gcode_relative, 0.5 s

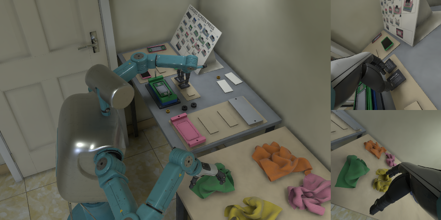R 474 -370 194, 0 0 -100, 100 0 0, 96, tips 15 -12 123, 21 106 124, 4 106 125. L 614 449 56, 0 0 -100, 22 -97 0, 34, tips 15 -22 124, 21 -71 125, 4 -72 125. Base. Camera 163 -1114 1318, 15 72 -68, 97 -23 -2

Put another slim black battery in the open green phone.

T2 G91 G1 X0.4 Y0.8 Z-8.5 A-0.2 B0.0 C0.6 S34.3
